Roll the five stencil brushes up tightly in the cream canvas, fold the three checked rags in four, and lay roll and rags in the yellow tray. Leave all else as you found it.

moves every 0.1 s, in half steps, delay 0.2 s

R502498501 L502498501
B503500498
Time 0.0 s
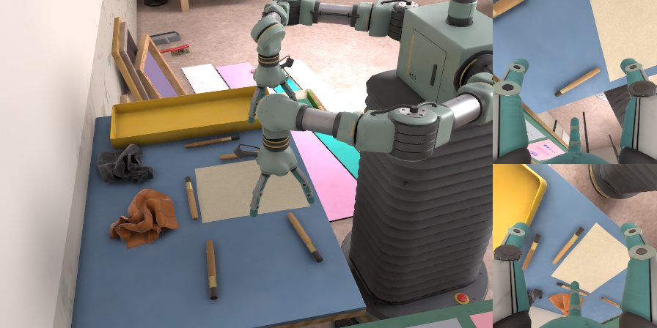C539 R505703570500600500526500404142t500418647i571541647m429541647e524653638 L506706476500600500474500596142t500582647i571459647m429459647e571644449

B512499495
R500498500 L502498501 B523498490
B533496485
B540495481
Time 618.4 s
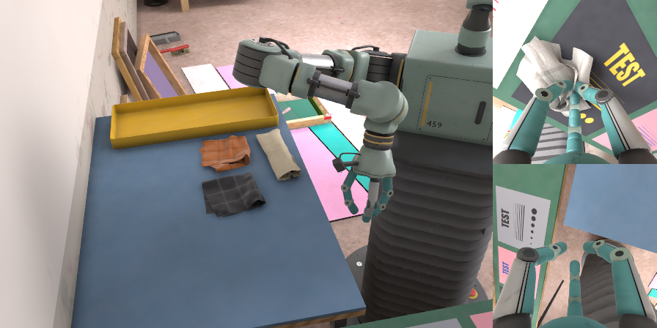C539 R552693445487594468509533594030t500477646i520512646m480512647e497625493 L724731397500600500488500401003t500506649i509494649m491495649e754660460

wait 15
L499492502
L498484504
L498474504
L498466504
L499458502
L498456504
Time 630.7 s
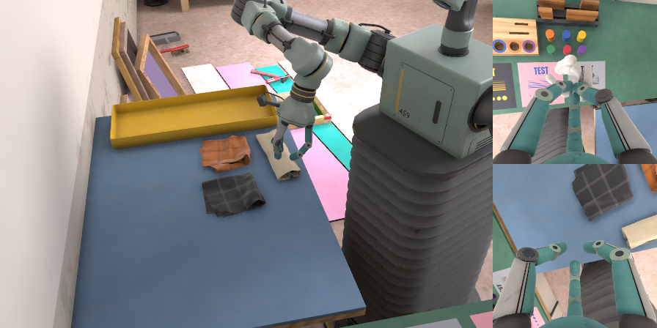C539 R511693504470594483565533569030t500477646i520512646m480512647e497625576 L605644371490590457422466447002t500505648i509494649m491494649e678609407

B504497434
B504497441
B503497448
B502498456
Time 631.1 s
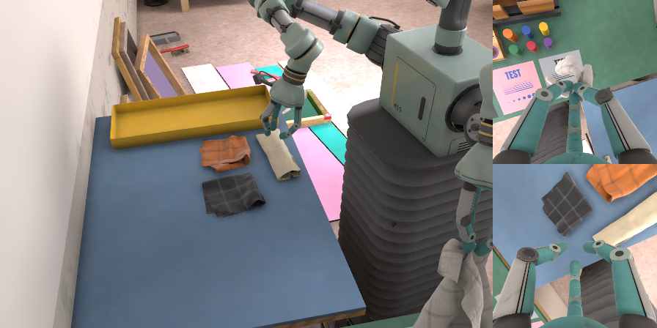C539 R507693528467594490578533553030t500477646i520512646m480512647e508625601 L570644377481590461413466465002t500505648i509494649m491494649e650609397

B502499464
B502499473
B501499482
B500500492
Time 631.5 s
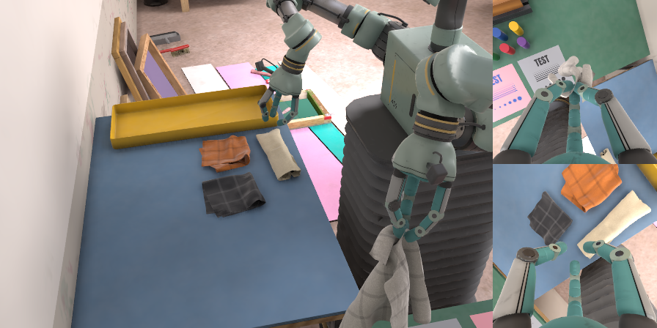C539 R507693543466594494584533542030t500477646i520512646m480512647e518625615 L549644386476590463409466477002t500505648i509494650m491494649e631609394

hold
hold
hold
hold
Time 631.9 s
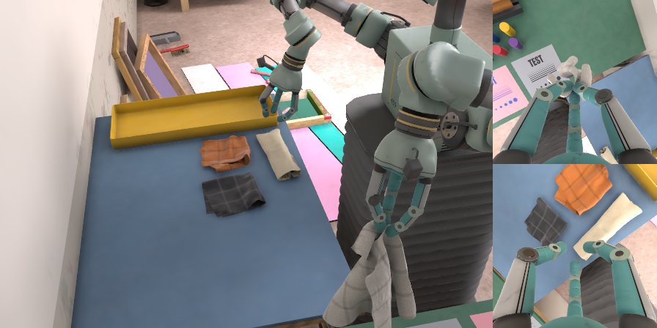C539 R507693547466594495586533539030t500477646i520512646m480512647e521625618 L544644388475590464408466480002t500505648i509494650m491494649e626609394

hold
hold
hold
hold
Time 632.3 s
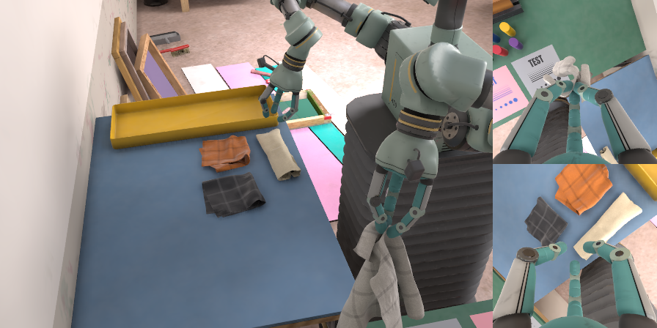C539 R507693547466594495586533540030t500477646i520512646m480512647e521625618 L545644388475590464408466480002t500505648i509494650m491494649e626609394

hold
hold
hold
hold
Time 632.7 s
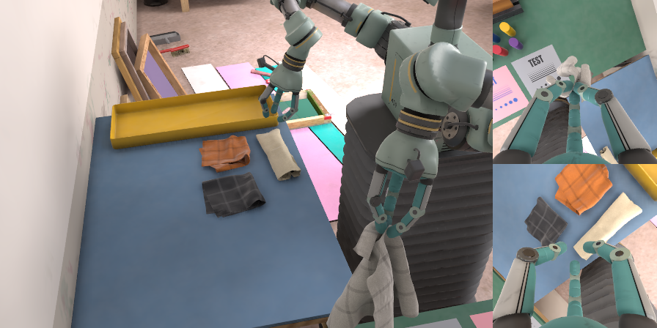C539 R507693547466594495586533540030t500477646i520512646m480512647e521625618 L545644388475590464408466480002t500505648i509494650m491494649e626609394

hold
hold
hold
hold
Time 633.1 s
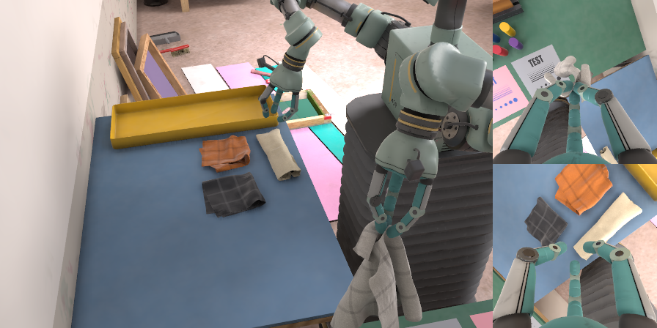C539 R507693547466594495586533540030t500477646i520512646m480512647e521625618 L545644388475590464408466480002t500505648i509494650m491494649e626609394

hold
hold
hold
hold
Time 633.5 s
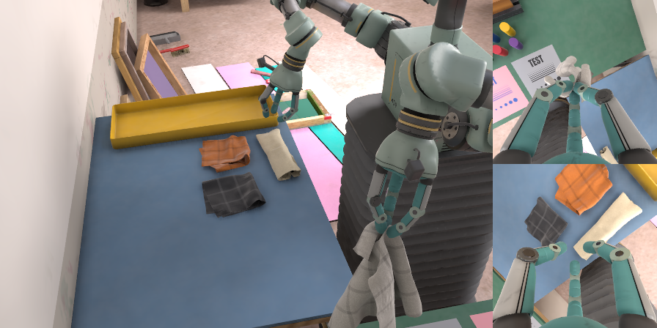C539 R507693547466594495586533540030t500477646i520512646m480512647e521625618 L545644388475590464408466480002t500505648i509494650m491494649e626609394

hold
hold
hold
hold
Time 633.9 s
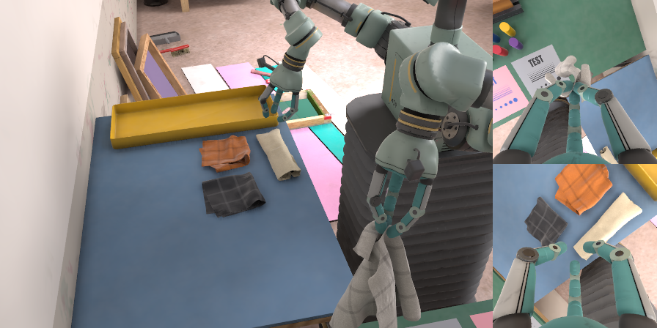C539 R507693547466594495586533540030t500477646i520512646m480512647e521625618 L545644388475590464408466480002t500505648i509494650m491494649e626609394

hold
hold
hold
hold
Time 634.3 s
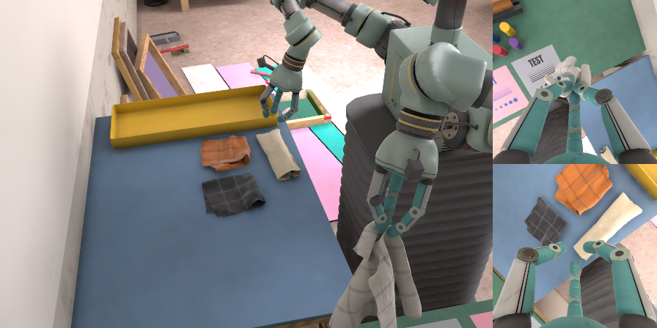C539 R507693547466594495586533540030t500477646i520512646m480512647e521625618 L545644388475590464408466480002t500505648i509494650m491494649e626609394

hold
hold
hold
hold
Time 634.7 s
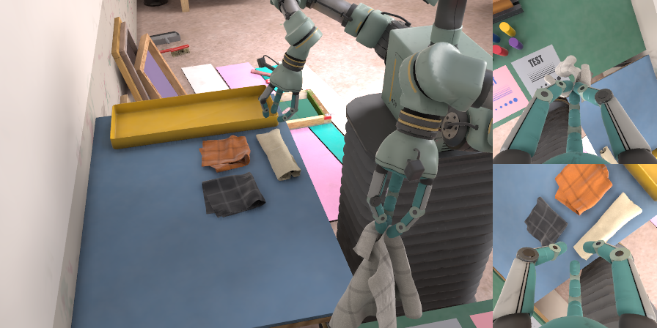C539 R507693547466594495586533540030t500477646i520512646m480512647e521625618 L545644388475590464408466480002t500505648i509494650m491494649e626609394

hold
hold
hold
L504496502
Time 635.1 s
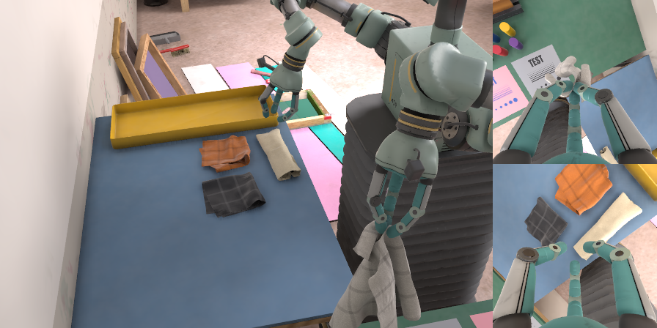C539 R507693547466594495586533540030t500477646i520512646m480512647e521625618 L545644388475590464408466480002t500505648i509494650m491494649e626609394

L507498499
L512500495499498502500
L516502491499496502500
L519504486499494502500
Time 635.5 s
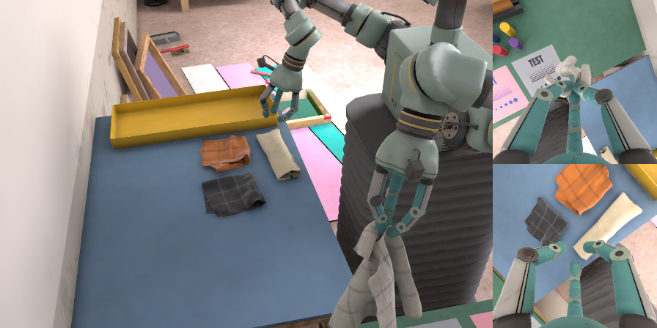C539 R507693547466594495586533540030t500477646i520512646m480512647e521625618 L545644387475590464408466480002t500505648i509494650m491494649e626609394

L525506479499494502500
L529510477498494504500
L531514476497494505500
L534520475497492505500e525542484
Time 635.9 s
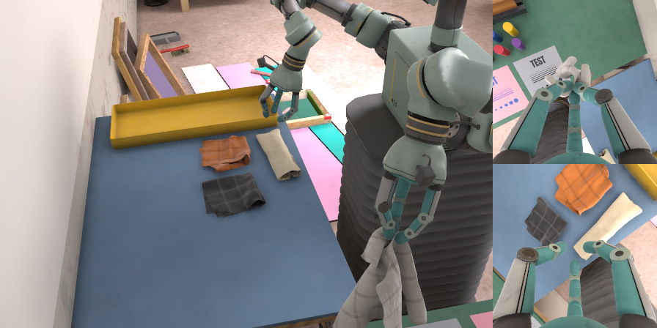C539 R507693547466594495586533540030t500477646i520512646m480512647e521625618 L548645384475589463409465477002t500505648i509494650m491494649e629612393

L531524476497492505500e521548482
L529528477497494505500e521552482
L524532481497496505500e518558480
L519536486497498505500e513562480
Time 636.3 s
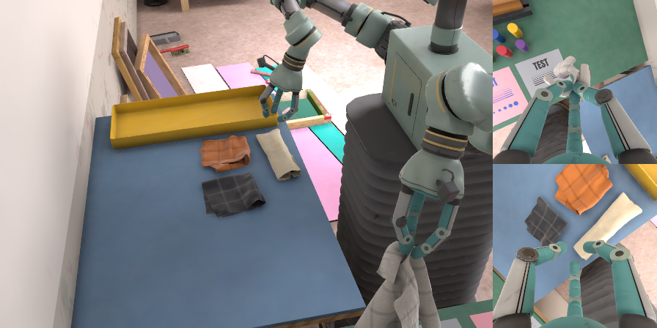C539 R507693547466594495586533540030t500477646i520512646m480512647e521625618 L553649379473588461411461474002t500505648i509494650m491494649e635619390

L510538490496498507500e504566477
L501538494496500507500e495568477
L493534501496502507500e484570475
L485530506496506507500e474568477
